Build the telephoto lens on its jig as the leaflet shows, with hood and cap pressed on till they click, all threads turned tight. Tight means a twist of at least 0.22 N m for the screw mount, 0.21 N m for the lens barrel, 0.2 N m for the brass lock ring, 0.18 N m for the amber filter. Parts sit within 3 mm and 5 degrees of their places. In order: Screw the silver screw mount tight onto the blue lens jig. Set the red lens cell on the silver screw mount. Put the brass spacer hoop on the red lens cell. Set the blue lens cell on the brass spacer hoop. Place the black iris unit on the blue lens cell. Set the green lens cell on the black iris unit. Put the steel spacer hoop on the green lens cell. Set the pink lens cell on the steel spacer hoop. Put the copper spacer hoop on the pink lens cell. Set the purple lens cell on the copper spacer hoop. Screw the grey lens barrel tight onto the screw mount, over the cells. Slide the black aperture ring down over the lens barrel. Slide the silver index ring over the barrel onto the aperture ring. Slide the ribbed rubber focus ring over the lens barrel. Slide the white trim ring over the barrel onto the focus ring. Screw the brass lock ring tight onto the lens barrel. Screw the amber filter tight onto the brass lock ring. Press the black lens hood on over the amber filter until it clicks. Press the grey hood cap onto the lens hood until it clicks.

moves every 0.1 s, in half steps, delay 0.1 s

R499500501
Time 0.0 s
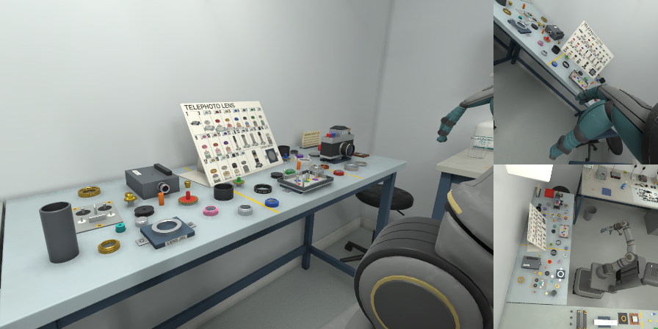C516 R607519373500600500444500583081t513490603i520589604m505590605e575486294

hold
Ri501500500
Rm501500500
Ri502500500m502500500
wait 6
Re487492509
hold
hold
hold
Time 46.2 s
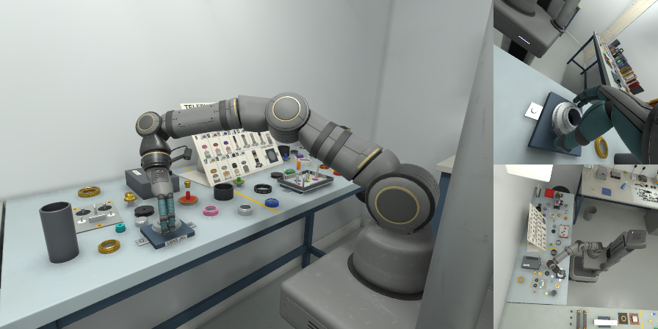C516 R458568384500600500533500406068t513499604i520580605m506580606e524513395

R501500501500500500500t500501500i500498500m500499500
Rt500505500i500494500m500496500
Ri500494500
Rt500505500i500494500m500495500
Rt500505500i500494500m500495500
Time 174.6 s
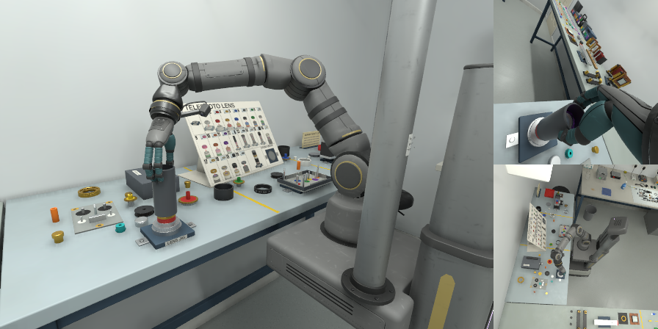C516 R458542384500600501483501401041t513510604i520563606m505564606e537491426

R501516501
R501508501
Rt501522496i499487497m500489497
hold
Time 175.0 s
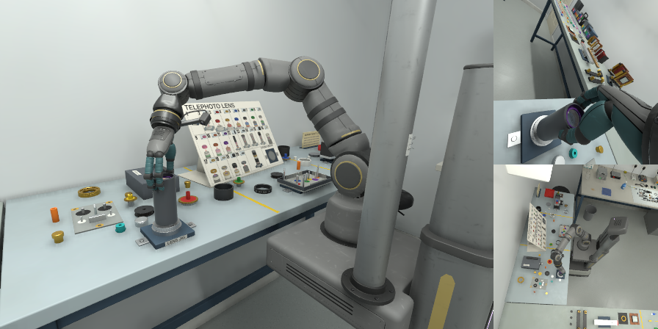C516 R458546384500600501483501402039t513511604i520562606m505563605e536492426

R501500501
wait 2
R501500501500540500500t502529493i498485496m500486496
R500500503500582500500t503531493i498484496
R500500503500614500500
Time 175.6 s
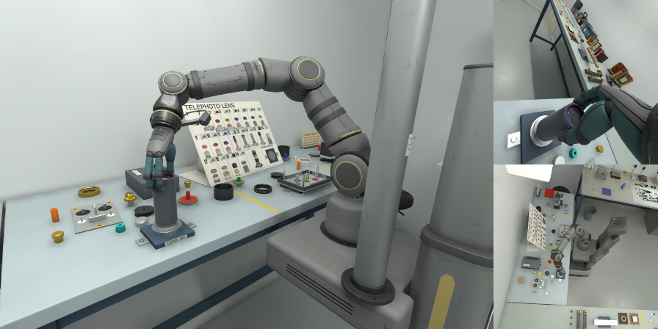C516 R458546383500600501479501402040t512510605i521562606m505563606e537491426

R498500504500626500500
R500500506500628500500
R500500506500628500500
R500500506499622501500
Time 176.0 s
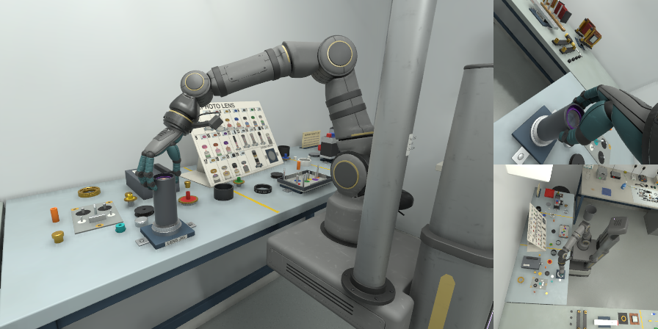C516 R458546384501600501417502445040t511510605i521562606m505563606e554479408

R503500506499614501500t506531492m500485495
R504500504501610501500
R504500504501610501500
R501500504501614501500t505529493i497482495m499484495
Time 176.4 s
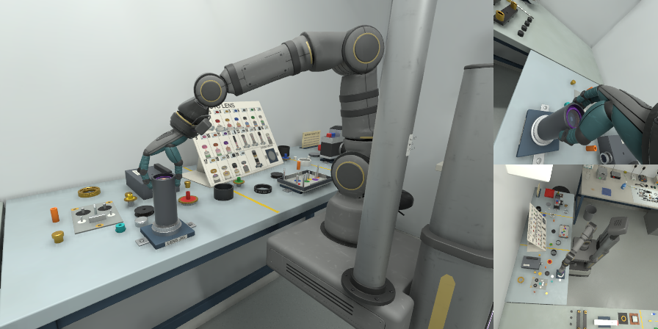C516 R458546384502600500400502507040t512511604i521563606m506564606e557478401

R501498504501620501500
R501498504501626501500
R501498504503628503500
R503498503504630502500
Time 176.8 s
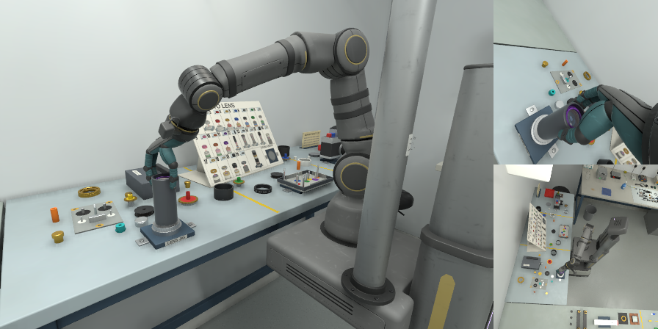C516 R458546385502600498421502561040t513511605i521563606m505564605e549480403

R503498503503630500500
R503498503501630499500
R504498502501630499500
R504498502501614499500
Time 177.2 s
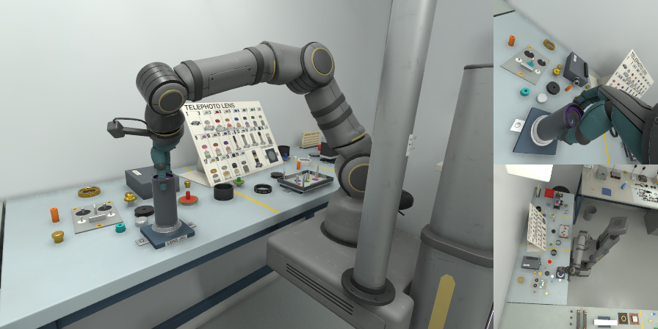C516 R458546385500600498492502600040t513510605i521563605m505563605e528491400

R504498502501576499500
R504498502501538499500
hold
R501498501
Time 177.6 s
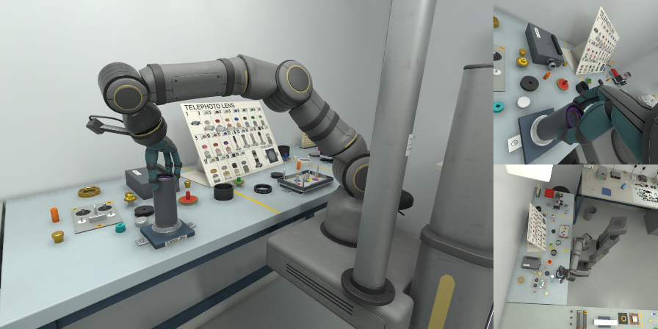C516 R459546385500600499533501594040t513510605i521563605m505563605e522497397

hold
hold
R501498501500498500500t502526494i497485496m500488496
R501498501500494500500t501511499i499494499m500495499
R501498501500490500500t500499500i500501500m500501500
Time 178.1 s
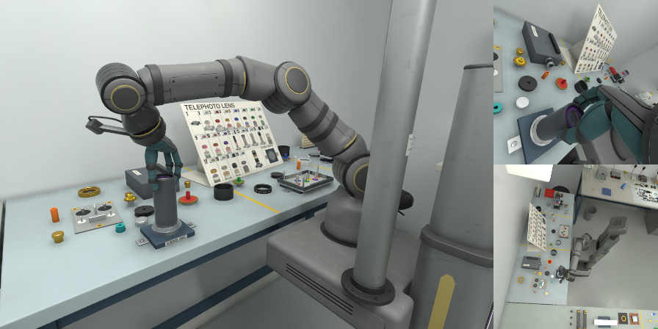C516 R459546385500600499534501594040t514510605i521563605m505563605e521497397

R501498501500480500500t500499500
R500498503500448500500t500499500i500502500m500502500
R501498501500410500500t500498500i500502500m500502500
R501498501500380500500t499496500i500505500m500505500
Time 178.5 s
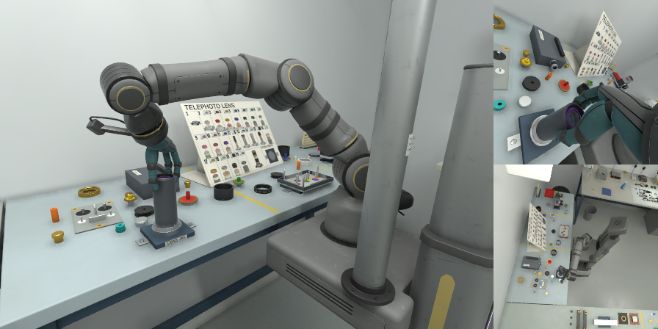C516 R458546385501600499522501597045t515508605i521565605m505565606e524495398

R503498500501368501500t499493500i500510500m500509500
R503498500501364501500t499496500i500508500
R503500500500364500500t499499500
R503500500500364500500i499501500
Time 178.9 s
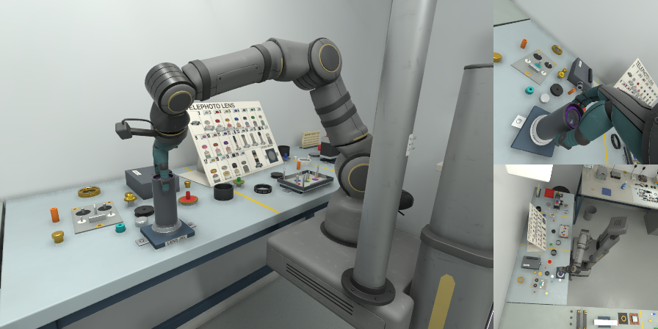C516 R458546385501600499453501588058t514502605i521573606m505573606e540484402

R503500500500364500500
R501500501499372501500
R497498503497384503500t500501500
R496496504498392504500
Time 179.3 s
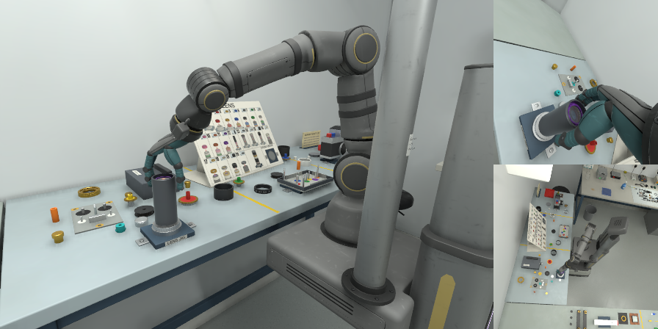C516 R460546384503600501402503522059t513503605i520575606m505574606e559478400

R496494504498396504500
R496494504498394504500
R496496501497386503500
R497496500497374503500e434522579
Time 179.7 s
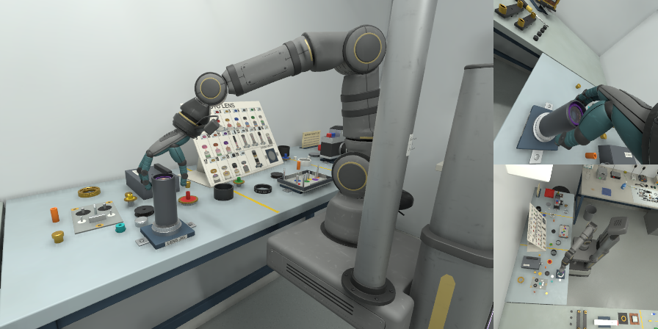C516 R459546385502600501405502470058t513504605i520575606m505574606e558478402

R499496499497366503500
R499496501497364503500
R500498503497362500500
R500500503497364500500
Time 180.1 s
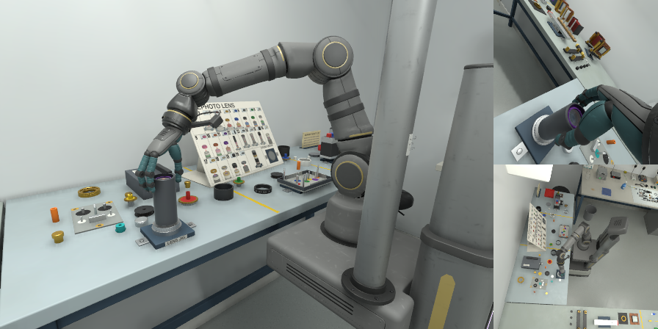C516 R459546384500600501458501409058t513504605i520575606m505574606e541486419

R501500504500364500500
R501502504500368500500
R503502503500400500500
R501502501500442497500
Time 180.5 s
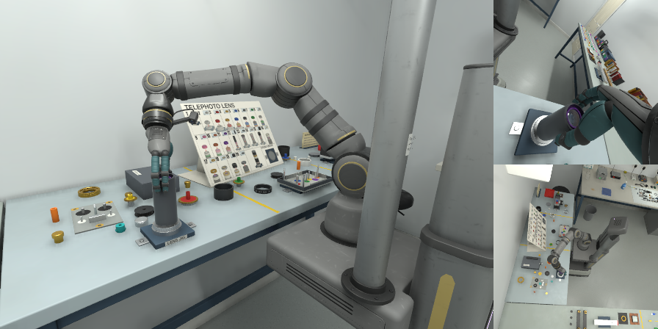C516 R458545384499600500525500403058t513504605i520574606m505574606e526497423

hold
hold
hold
R501498501
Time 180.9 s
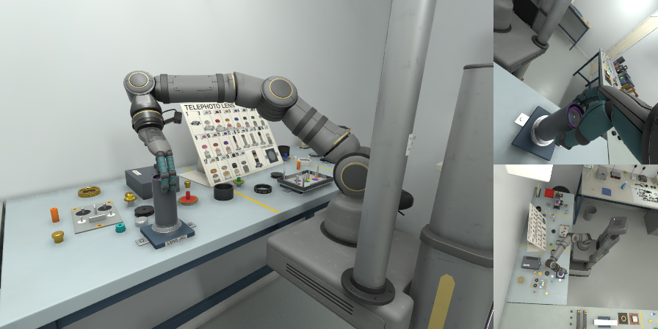C516 R459546384501600500549500413058t513504605i520574606m505574606e519503420

Rt499504500i500497500m501496500
Ri500496500m501495500
Rt500504500i500496500
Rt500504500i500496500m500495500
Rt500504500i500496500m500495500
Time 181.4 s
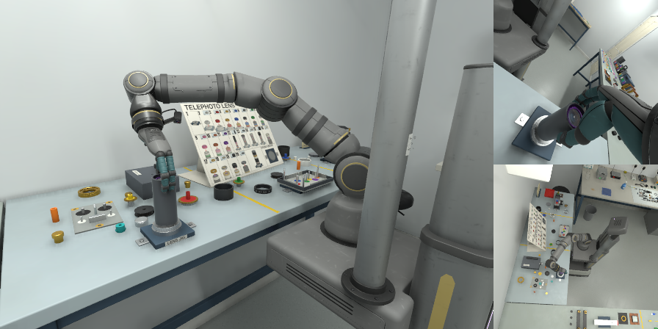C516 R458546384501600500549500413051t513507605i520571606m506570606e519503420

Rt500504500i500496500m500494500
Rt500504500i500495500m500494500
Rt500499500i500495500m500499500
Ri500495500m500500499
Rt500508499i500497499m500494498
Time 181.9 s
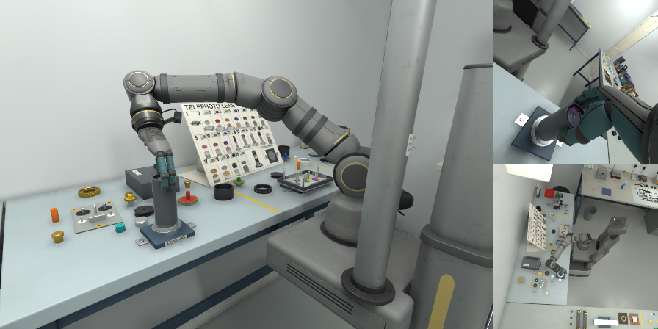C516 R459546384501600500549500413045t513509605i520565606m506566606e520503420

Rt501520497i499493499m499489497
Rt502529493i499488497m499485495
R501498501499516501500i499487498m499485496
R501498501499556501500t502528493i499485497m500484495
R501498501499598501500
R501498501500624500500i498486497
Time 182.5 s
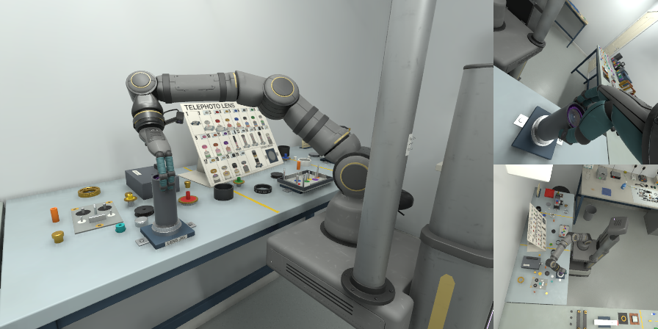C516 R458546384500600500540500408041t513512604i520564605m505565605e522501421

R501498501500636500500
R503498503500638500500
R501498504500638500500
R501500504500638500500
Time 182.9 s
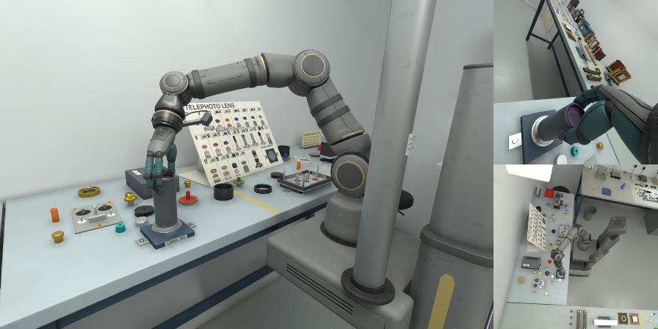C516 R459546384500600500459500409040t512512604i520564605m506565605e545484417

R501500504499634501500
R503498506500624503500
R504498504500612503500
R504498504500606500500
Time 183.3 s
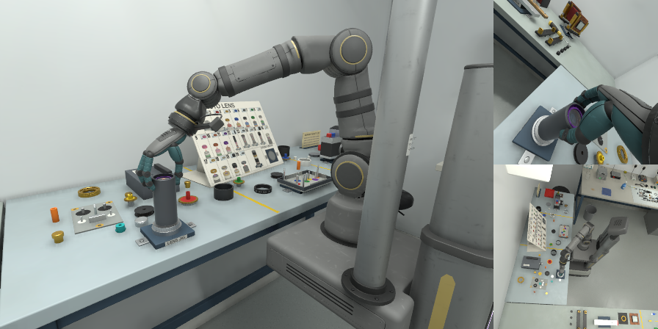C516 R458546384501600500411500454040t512512604i520565605m506566605e556479405

R503500503500602500500
R504500502500602500500
R503498503501612501500
R503498503503624500500t504525494i498484497m499481495
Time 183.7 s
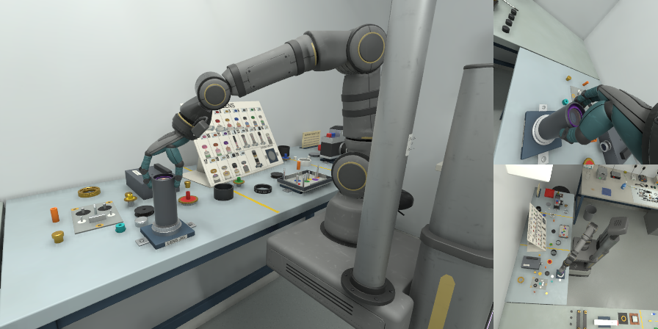C516 R458546384501600499401501512040t512513604i520566605m506567605e559478400

R501498504504634502500
R503498503504640502500
R501498501504640502500
R501498501503640500500t500526493m499483495
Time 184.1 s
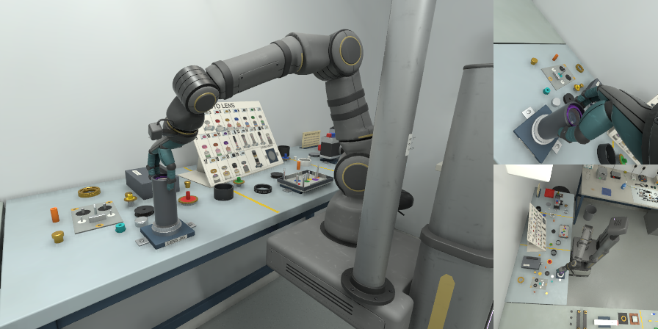C516 R458546384500600499442501581040t515513604i520565605m506565605e541483403

R503498500501640499500
R503498500501634499500
R504498499503598497500
R504498499501554499500
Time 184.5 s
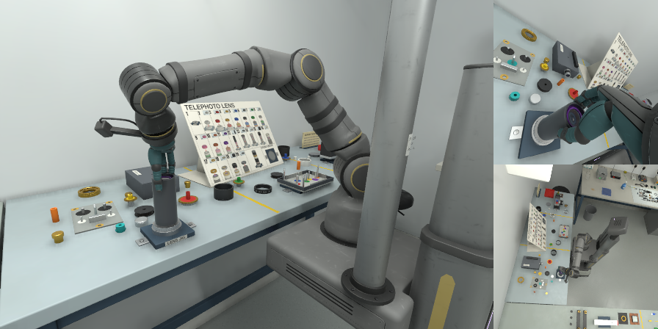C516 R458546384499600499516501599040t514512604i520565605m506565605e524495398

hold
R503498500500506500500t500528493m499484496
R503498500
hold
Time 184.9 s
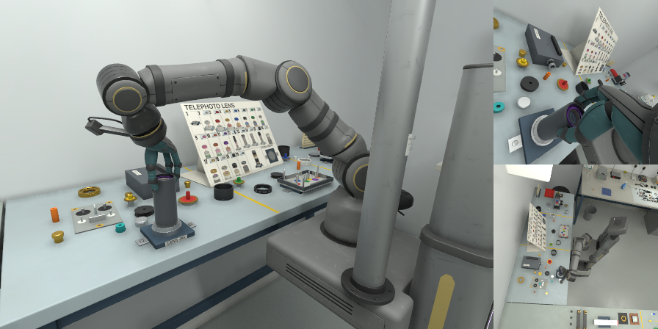C516 R458546384500600500532500595040t515512604i520565605m505565605e522497397

R503498500500496500500t499516498i499492499m500491498
R503498500500494500500t500501500i500499500m500499500
R503498500500490500500t500499500i500501500m500501500
R503498500500488500500t500499500i500502500m500502500
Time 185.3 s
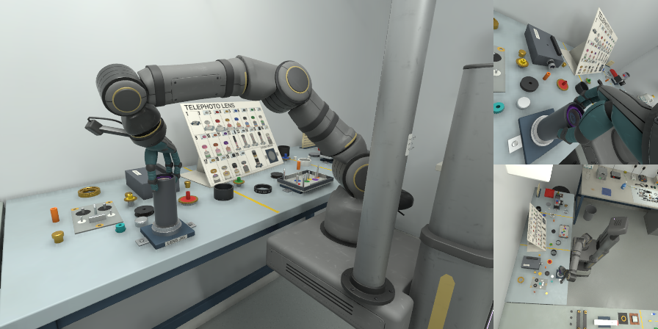C516 R458546384500600501531500595043t515510605i520565605m505565606e522496397

R501498501500468500500t499499500i500502500m500502500
R501498501500430500500t499498500i500502500m500502500
R501498501500396500500t499493500i500507500m500507500e573440533
R501498501500374500500t499494500i500508500
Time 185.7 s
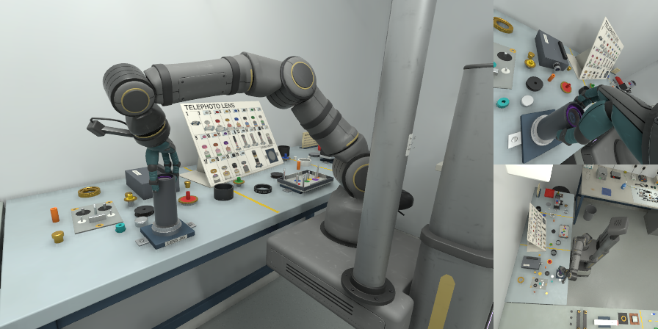C516 R458546384500600500507500600047t515508605i520569605m505568606e529491399

R501498501500366500500t499496500i500505500m500506499
R501500501500364500500t499499500
R503500500500366500500
R503500500500368500500
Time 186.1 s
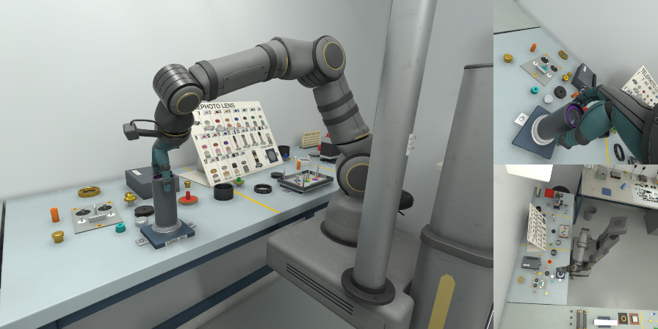C516 R458546384500600499444500583059t514503605i520575606m505575605e542483403

R501500501500372500500
R500498503500382503500
R497496503500392503500
R496494504498398504500
